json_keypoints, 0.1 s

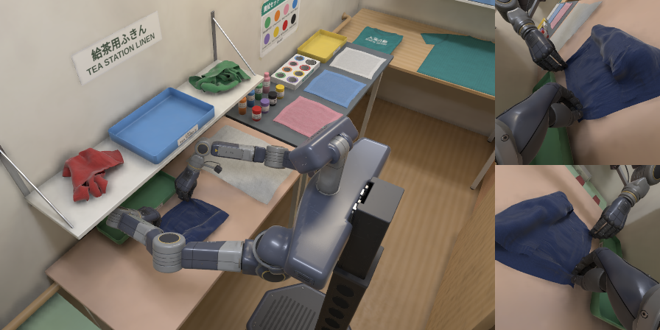R 605 -19 23, 10 -1 -100, 8 100 0, 0, tips 16 47 124, 21 60 126, 5 56 126, -13 50 122, -27 52 109. L 626 187 22, 10 0 -100, 7 100 0, 0, tips 15 -48 124, 21 -63 126, 3 -61 126, -12 -55 122, -27 -57 109. Base. Camera -138 729 1279, 36 -59 -72, -85 -52 0
{"right": {"points": [593.7, -17.3, 142.2, 604.4, -28.6, 22.8, 606.1, -8.7, 22.7], "thumb": [15.8, 46.5, 124.4], "index": [20.7, 59.7, 126.0], "middle": [4.5, 56.3, 126.3], "ring": [-12.9, 50.2, 121.6], "little": [-27.2, 51.7, 109.4]}, "left": {"points": [614.4, 187.7, 141.6, 627.0, 197.1, 22.2, 625.5, 177.1, 22.2], "thumb": [14.7, -48.3, 123.5], "index": [20.5, -62.7, 125.8], "middle": [3.3, -60.7, 125.8], "ring": [-12.4, -55.3, 121.8], "little": [-27.2, -56.6, 108.9]}, "base": [0.0, 0.0, 0.000]}

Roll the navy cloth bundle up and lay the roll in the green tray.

{"right": {"points": [578.4, -16.8, 150.5, 598.2, -29.6, 32.4, 599.9, -9.7, 32.2], "thumb": [18.3, 71.5, 112.9], "index": [20.0, 44.1, 120.4], "middle": [4.8, 46.5, 121.8], "ring": [-12.9, 50.7, 121.7], "little": [-27.1, 51.7, 109.5]}, "left": {"points": [599.9, 189.2, 150.8, 621.3, 198.5, 32.7, 619.8, 178.5, 32.5], "thumb": [18.0, -70.7, 112.6], "index": [20.0, -48.5, 121.1], "middle": [4.0, -51.9, 122.4], "little": [-27.1, -56.6, 108.9]}}
